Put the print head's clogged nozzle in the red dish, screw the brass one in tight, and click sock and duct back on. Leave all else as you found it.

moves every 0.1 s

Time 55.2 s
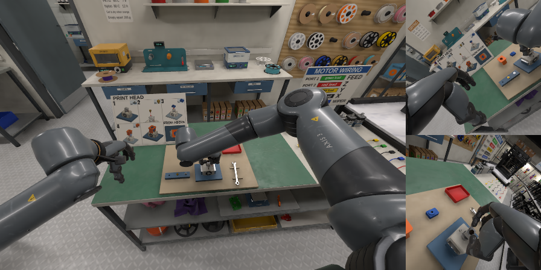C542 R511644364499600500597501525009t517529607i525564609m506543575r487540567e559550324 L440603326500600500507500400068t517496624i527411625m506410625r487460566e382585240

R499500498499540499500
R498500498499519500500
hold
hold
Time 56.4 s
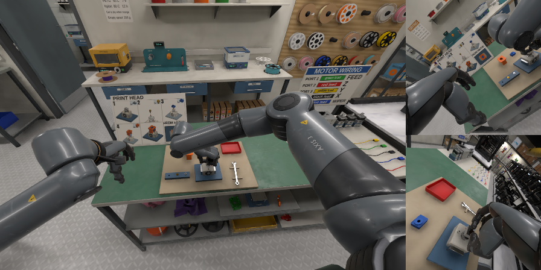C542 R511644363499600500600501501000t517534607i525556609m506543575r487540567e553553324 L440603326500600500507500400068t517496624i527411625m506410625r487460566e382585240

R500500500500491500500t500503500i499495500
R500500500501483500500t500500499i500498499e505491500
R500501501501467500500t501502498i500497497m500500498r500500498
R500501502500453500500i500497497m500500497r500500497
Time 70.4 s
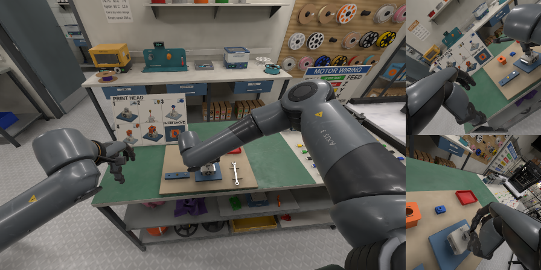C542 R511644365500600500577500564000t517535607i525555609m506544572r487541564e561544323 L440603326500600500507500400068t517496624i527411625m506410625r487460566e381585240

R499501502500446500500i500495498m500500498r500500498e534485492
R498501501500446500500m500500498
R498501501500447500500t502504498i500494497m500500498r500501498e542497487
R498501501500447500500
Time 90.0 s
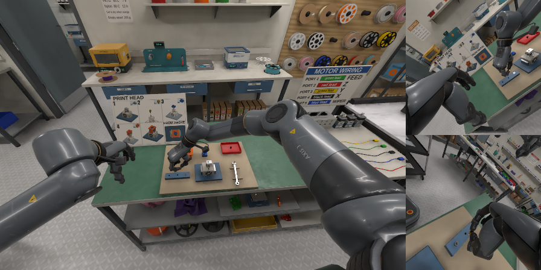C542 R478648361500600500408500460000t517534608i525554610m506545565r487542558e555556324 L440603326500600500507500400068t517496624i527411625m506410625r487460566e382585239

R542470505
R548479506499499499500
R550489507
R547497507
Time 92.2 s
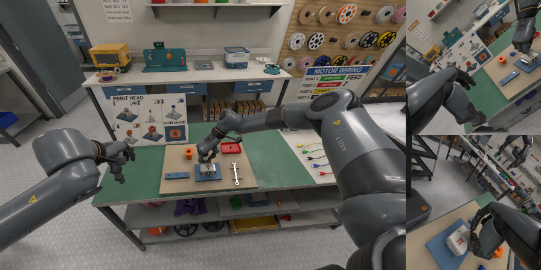C542 R509643366500600500408500461000t517533608i524553610m506545565r487542558e575550321 L440603326500600500507500400068t517496624i527411625m506410625r487460566e382585240

R501501500500521500500t501508497m500500499r500501499
R501501501500537500500
R502501501500550500500
R502501500500556501500m500500499r500500499
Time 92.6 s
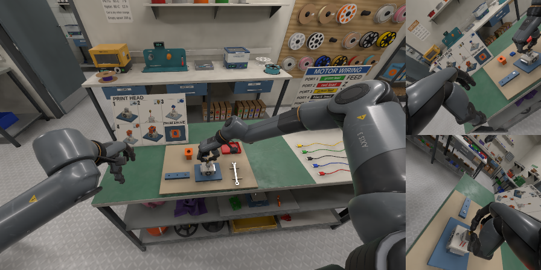C542 R509643366501600500402501520000t517534608i524553610m506545564r486543557e583544317 L440603326500600500507500400068t517496624i527411625m506410625r487460566e381585240

R502501500500558501500
R501501499499558501500
R500501499500558501500e484481502
R501501499500558501500e493504504
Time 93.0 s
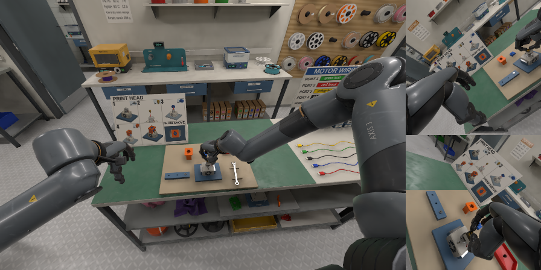C542 R510643367499600500452499588000t516533608i524552609m506545563r486543556e581533316 L440603326500600500507500400068t517496624i527411625m506410625r487460566e381585240

R502502497499557499500e497524507
R502502496499558499500
R502502496499558499500
R501502495499557500500e465513513
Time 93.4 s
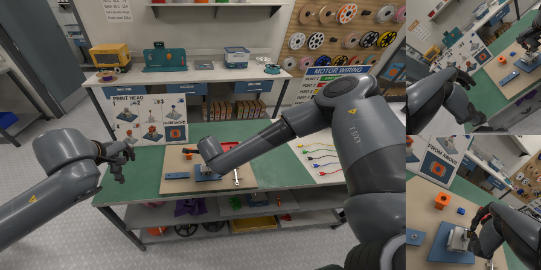C542 R511643365499600500535501594000t516534608i524553609m506545563r486543556e576541319 L440603326500600500507500400068t517496624i527411625m506410625r487460566e381585239

R501501495500558500500e460515512
R500501495500558499500e460518510
R500501495499555499500e465519507
R499501496499540500500e478513503
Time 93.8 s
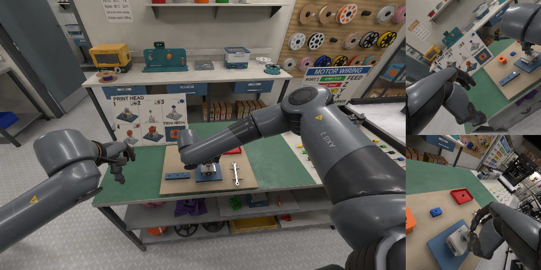C542 R512644364500600500592500539000t517534609i524553610m506545563r486543556e561548323 L440604326500600500507500400068t517496624i527411625m506410625r487460566e382585239

R500501496499523500500
R500501497500515500500
R500501497500514500500e490504501
R500501497499514500500
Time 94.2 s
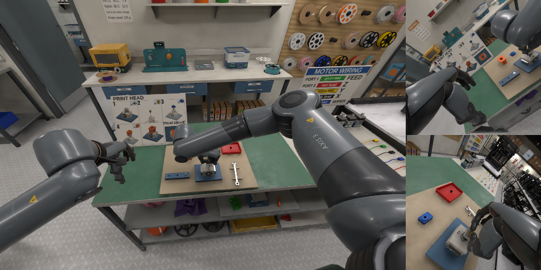C542 R511644364500600501599500515000t517534609i524553610m506545563r486543556e556551324 L440604326500600500507500400068t517496624i527411625m506410625r487460566e382585239

R500501497499514500500e491502500
R499502496499513500500e487497500
R499503495499513500500e466470496
R500503495499518500500e442454489
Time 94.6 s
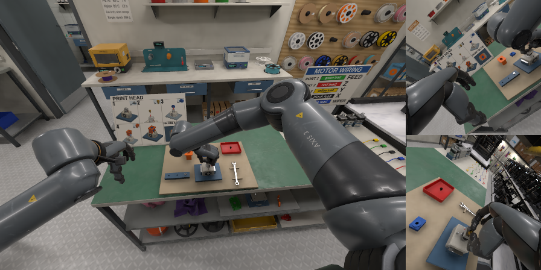C542 R511643363500600500600500494000t518533608i524553609m506545563r486543556e548545323 L440603325500600500507500400068t517496624i527411625m506410625r487460566e381585239

R501502496500525499500e439466483
R501501497500528499500e449488484
R501501498500528500500t500508497i499495497e459500486
R501501498500520501500t500503499i500498499e473503490
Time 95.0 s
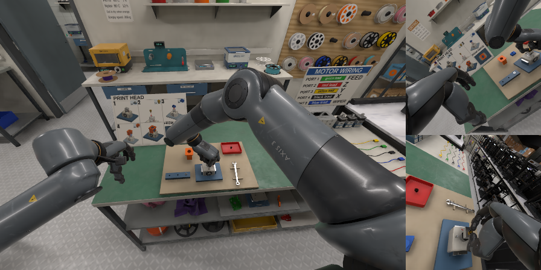C542 R511643363500600501590500456000t517533608i524553609m506545563r486543556e527537317 L441603326500600500507500400068t517496624i527411625m506410625r487460566e382585239

Rt501500500i500501500
R502501498500502500500t501499500
Rt500498500i500503500
Rt500498499i500503500
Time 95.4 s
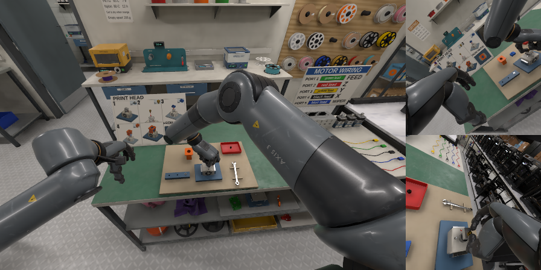C542 R511643363500600501588501452003t518530608i525554609m506545563r486543556e523537316 L440603326500600500507500400068t517496624i527411625m506410625r487460566e382585240

Rt500497500i501505500
R500501500500500500500t500494500i501509500m500499505r500498504
Rm500500506r500499505
Rt499498500m500500506r500500506
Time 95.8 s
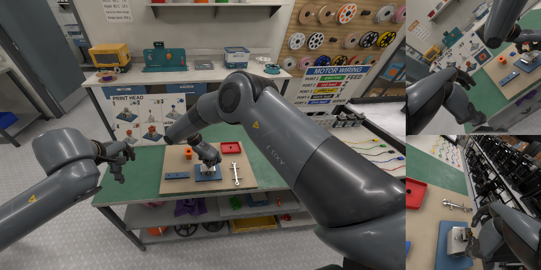C542 R511643363500600501588500452013t518524608i525563609m506544568r487541560e523538316 L440603326500600500507500400068t517496624i527411625m506410625r487460566e382585239

Rt499502500m500500506r500499506
Rt499505500m500500505
R499500501m500499504r500499504
Rt500502499m500500502
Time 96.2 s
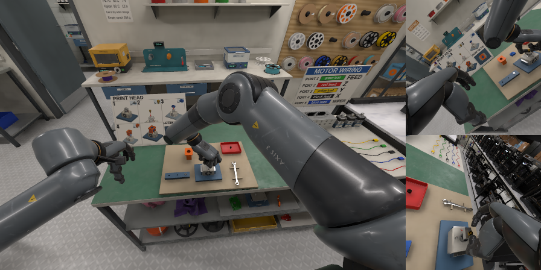C542 R511643363500600501588500452009t517529608i525564609m506544574r487540566e523538316 L440603326500600500507500400068t517496624i527411625m506410625r487460566e382585239

Rr500500501
hold
hold
R500500501500491500500e503497501
R499500502500480500500e509493503
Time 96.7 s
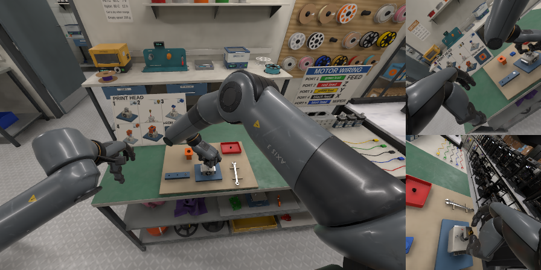C542 R510643363500600500592500461009t517529607i525564609m506544575r487541566e524538316 L440603326500600500507500400068t517496624i527411625m506410625r487460566e382585239

R500500502500465500500
R501501500500453500500
R503501499501448500500e508470494
R503500500501446500500e527477502
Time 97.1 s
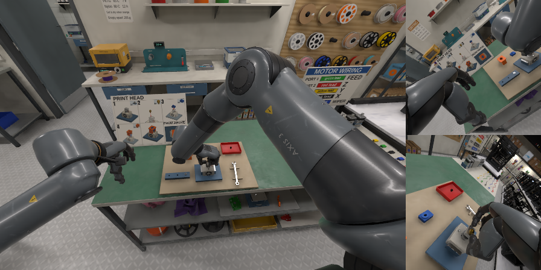C542 R511644364500600500596500528009t517529607i525564609m506544575r487541566e527528315 L441603326500600500507500400068t517496624i527411625m506410625r487460566e382585240

R502500500500445500500e546486509
R501501501500446501500e560496512
R500501502500446502500e570506511
R499501501500446502500e577517507
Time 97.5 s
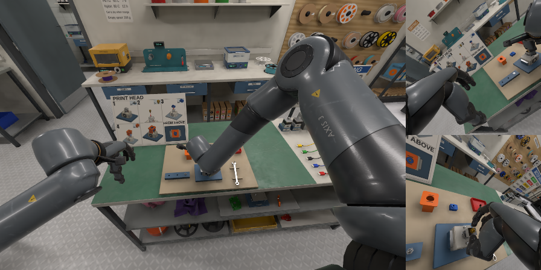C542 R511644364500600499545501589009t517529607i525564609m506544575r487541566e550526319 L440603326500600500507500400068t517496624i527411625m506410625r487460566e381585239

R499500501500446501500e581525500
R500499502501446501500e578530492
R500499504501446501500e568529486
R501500504501446501500e549519485
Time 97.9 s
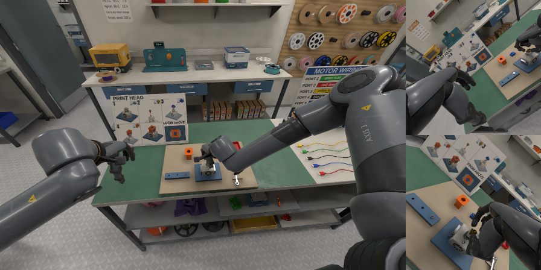C542 R510644365501600499467501594009t517529607i525564609m506544575r487541566e580537317 L440603326500600500507500400068t517496624i527411625m506410625r487460566e381585239

R501500504501446501500
R499500503500446500500
R498499503500446500500
R498499502500445501500e483501508
